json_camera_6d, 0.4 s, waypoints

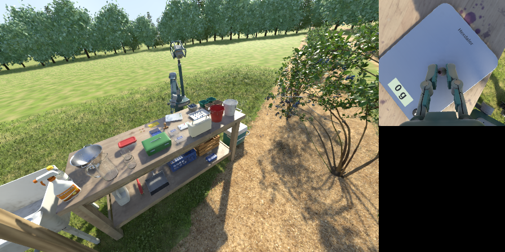R -229 -173 1643, -15 99 7, -87 -17 46, 12. Base. Camera 1751, -9 -81 -58
{"arm": {"position": [-0.229, -0.173, 1.643], "rotation": [-0.470, -0.011, -0.883, -0.869, -0.169, 0.465], "gripper": 0.012}, "base": [0.000, 0.000, 0.000]}

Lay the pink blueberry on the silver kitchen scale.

{"arm": {"position": [-0.227, -0.146, 1.647], "rotation": [-0.464, -0.009, -0.886, -0.873, -0.164, 0.459], "gripper": 0.011}, "base": [0.000, 0.000, 0.000]}
